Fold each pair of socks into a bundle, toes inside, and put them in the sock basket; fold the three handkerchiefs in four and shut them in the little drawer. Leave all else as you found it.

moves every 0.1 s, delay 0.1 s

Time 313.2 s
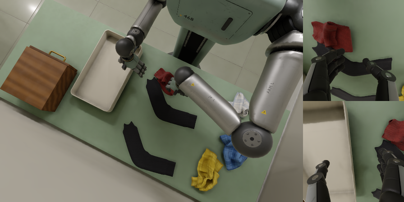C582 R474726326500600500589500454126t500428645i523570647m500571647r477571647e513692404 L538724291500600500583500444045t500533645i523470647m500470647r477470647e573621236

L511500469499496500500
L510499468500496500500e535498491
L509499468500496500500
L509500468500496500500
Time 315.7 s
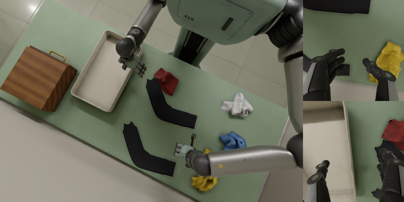C582 R475726326500600500589500454126t500428645i523570647m500571647r477571647e513692405 L546726213500600500596500472045t500533645i523470647m500470647r477470647e606615229

hold
L500498502
hold
L500499501
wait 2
R505500500t500497500i500504500m500503500r500503500
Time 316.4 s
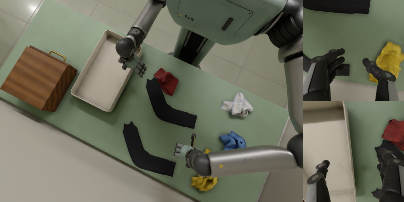C582 R475726326500600500589500454126t500428645i523570647m500571647r477571647e513692405 L546726213500600500596500472045t500533645i523470647m500470647r477470647e606615229

R512500499500501500500
R518499499500502500500
R522499498500502500500r500501500
R525499496500502500500
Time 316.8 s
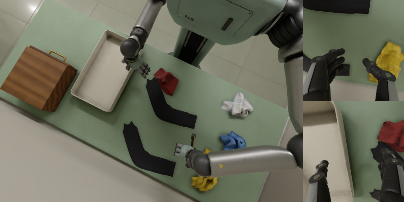C582 R480726325500600500588500452126t500425645i523575647m500574647r477574646e512691407 L546726213500600500596500472045t500533645i523470647m500470647r477470647e606615229

R526499495500502500500
R527500495500502500500
R527500495500502500500
R527499495500503499500
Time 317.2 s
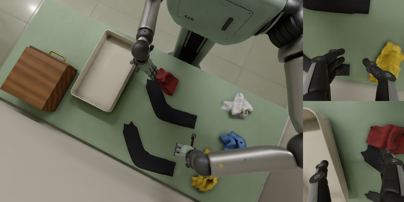C582 R492726323499600500586501449126t500424645i523575647m500574647r477574646e508690409 L546726213500600500596500472045t500533645i523470647m500470647r477470647e606615229

R527499495499503499500
R527499495499502500500
R526500495500502500500
R526501494500502499500
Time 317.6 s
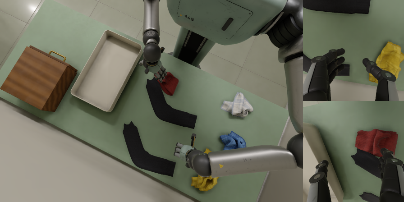C582 R504726320499600500584501446126t500424645i523575647m500574647r477574646e503691408 L546726213500600500596500472045t500533645i523470647m500470647r477470647e606615229

R528502494500503499500
R530504493
R531506493500502500500
R529508493500503500500
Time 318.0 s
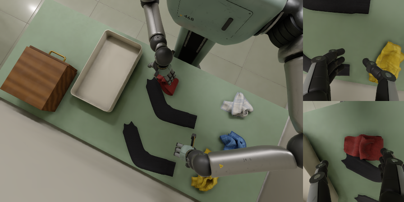C582 R516727316500600500582500443126t500424645i523575647m500574647r477574646e501693403 L546726213500600500596500472045t500533645i523470647m500470647r477470647e606615229

R526511493
R521513495499502499500
R515513497500503499500
R509517499
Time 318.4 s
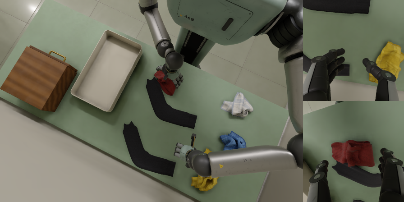C582 R527732313499600500580500440126t500424645i523575647m500574647r477574646e499695397 L546726213500600500596500472045t500533645i523470647m500470647r477470647e606615229

R504520501
R501523501
R501524501
R501520501
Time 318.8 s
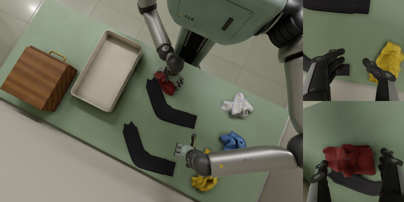C582 R529742313500600501579501439126t500424645i523575647m500574647r477574646e498695396 L546726213500600500596500472045t500533645i523470647m500470647r477470647e606615229

R500515501
R500508501
hold
hold
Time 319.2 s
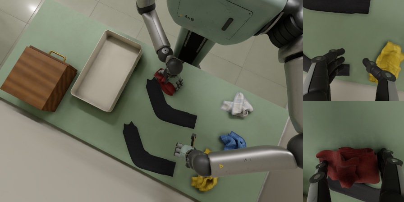C582 R529748313500600500579500439126t500424645i523575647m500574647r477574646e496695396 L546726213500600500596500472045t500533645i523470647m500470647r477470647e606615229

hold
hold
R499500501
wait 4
Rt500502500i500498500m500498500r500498500
R501500501t500505500i500494500m500495500r500494500
R501501500t500508500i500491500m500492500r500491500
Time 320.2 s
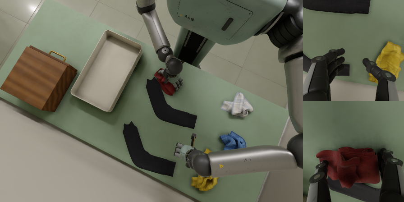C582 R529748313500600501579500439126t500426645i523573647m500573647r477573647e496695397 L546726213500600500596500472045t500533645i523470647m500470647r477470647e606615229

R501500500t500510500i500490500m500490500r500490500
R502500500t500511500i500490499m500490499r500490500
R502500500t500509500i500490499m500490499r500490500
R501500500t500508500i500490500m500490500r500489500
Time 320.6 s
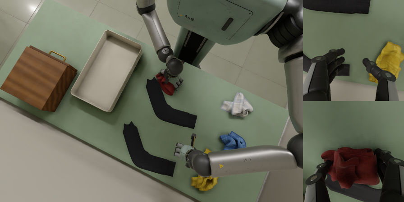C582 R529748313500600501579501439108t500435645i523560647m500560647r477560647e496695396 L546726213500600500596500472045t500533645i523470647m500470647r477470647e606615229

R501500500t500508500i500490500m500489500r500488500
R501500500t500508500i500489500m500489500r500488500
R501500500t500509500i500488500m500488500r500488500
R501500500t500509500i500488500m500488500r500488500
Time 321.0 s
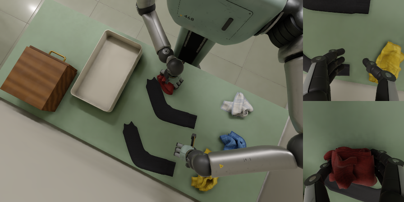C582 R530748312500600501579500439087t500443645i523547647m500547647r477548646e496696395 L546726213500600500596500472045t500533645i523470647m500470647r477470647e606615229

R501500500t500510500i500488500m500488500r500488500
Rt500510500i500495500m500495500r500495500
R501500500t500511500i500495500m500495500r500495500
Rt500511500m500496500r500496500
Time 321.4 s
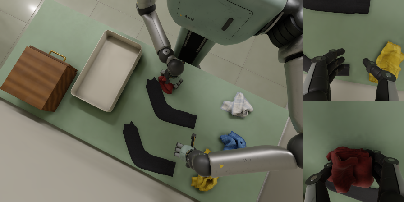C582 R530748312500600500579500439068t500452645i523536647m500537647r477537646e496696395 L546726213500600500596500472045t500533645i523470647m500470647r477470647e606615229

R501501500t500511500r500496500
Rt500502500i500498500m500498500r500498500
Rt500511499i500492499m500493499r500493499
Rt500522496i500486498m500487498r500487498
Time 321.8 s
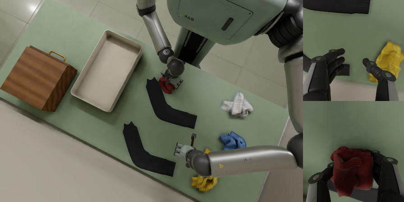C582 R530748311500600501579501439057t500459645i523533647m500533647r477534646e496696394 L546726213500600500596500472045t500533645i523470647m500470647r477470647e606615229

Rt500528493i500484497m500484497r500484497
Rt500500501i500506501m500505501r500504501
Rt500489503m500511502r500510502
Rt500484504i500513502m500514502r500512502
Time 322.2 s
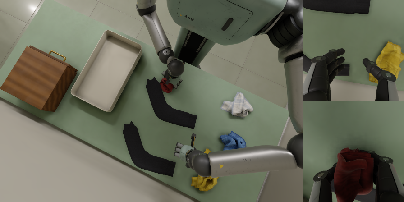C582 R530748311500600500579500439033t500475643i523526646m500526646r477526646e496696394 L546726213500600500596500472045t500533645i523470647m500470647r477470647e606615229

Rt500487502i500506500m500510501r500507501
Rt500490501i500501500m500504500r500502500
Rm500499500
Rm500497500r500499500
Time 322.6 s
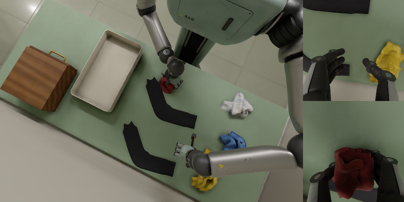C582 R530748311500600501579500439056t500462645i523534647m500536647r477534647e496696394 L546726213500600500596500472045t500533645i523470647m500470647r477470647e606615229

R500501502m500497500
Rt500499501m500497500
Rm500497499
Rt500501500
Rt500502500m500499500
Rt500503500m500501500
Rt500503500
R500501501t500504500
Ri500496500m500496500r500496500
Rt500507499i500493500m500492500r500493500
Rt500509499i500490500m500489500r500490500
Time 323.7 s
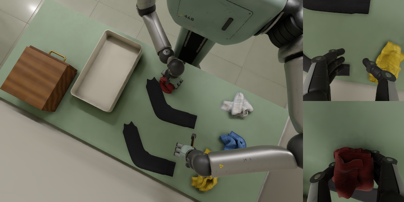C582 R530748312500600501579501439052t500463646i523532647m500533647r477533647e496696394 L546726213500600500596500472045t500533645i523470647m500470647r477470647e606615229

Rt500512500i500489500m500489500r500488500
Rt500512500i500493500m500493500r500489500
Rt500512500i500494500m500495500r500494500
Rt500502500i500498500m500499500r500499500
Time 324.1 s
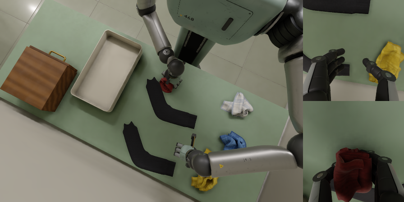C582 R530748311500600501579501439032t500472645i523521647m500521647r477521647e496696394 L546726213500600500596500472045t500533645i523470647m500470647r477470647e606615229

Rt500507498i500494499m500494499r500495499
Rt500502500i500498500m500498500r500497500
Rt500505500i500498500m500497500
Rt500501501i500499500
Rt500510497i500493498m500493498r500493498
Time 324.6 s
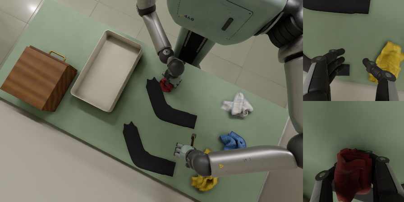C582 R530748311500600501579501439024t500477645i523518647m500519647r477517647e496696394 L546726213500600500596500472045t500533645i523470647m500470647r477470647e606615229

Rt500520492i500488496m500488496r500488496
Rt500522490i500487495m500487495r500487495
Rt500515494i500491497m500491497r500491497
Rt500510496i500494498m500493498r500495498
Rt500506498i500497499m500495499r500497499
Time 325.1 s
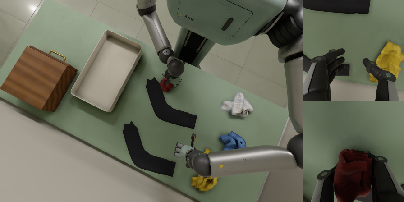C582 R530748311500600500579500439014t500484643i523512645m500515646r477511645e496696395 L546726213500600500596500472045t500533645i523470647m500470647r477470647e606615229

Rt500501500i500499500m500498500r500499500
Rr500499500
Rm500497499
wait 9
R500495501
R499489501
R498483500
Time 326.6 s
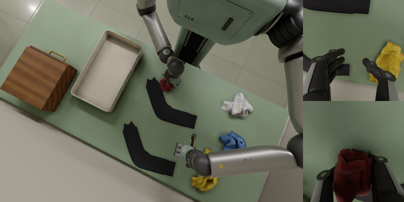C582 R530747311500600501579500439017t500481644i523513646m500516646r477512646e496696395 L546726213500600500596500472045t500533645i523470647m500470647r477470647e606615229

R498479499
R497477498
R495477498
R491478498500499500500
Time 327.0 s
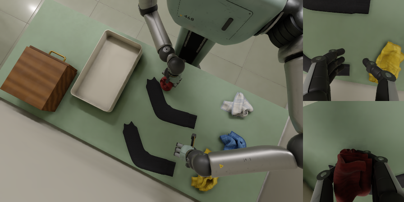C582 R529738311500600500579500439017t500481644i523513646m500516646r477512646e499696394 L546726213500600500596500472045t500533645i523470647m500470647r477470647e606615229

R486478498500498500500
R482479499
R479482500500499500500
R478487502500498500500
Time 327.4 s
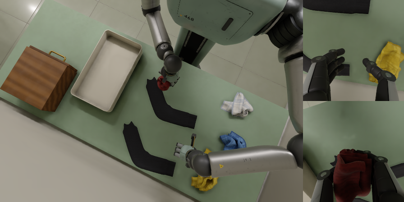C582 R524729310500600500580500440017t500481644i523513646m500516646r477512646e503696394 L546726213500600500596500472045t500533645i523470647m500470647r477470647e606615229

R478491503
R478494504499499501500
R478496505500498501500
R477497506
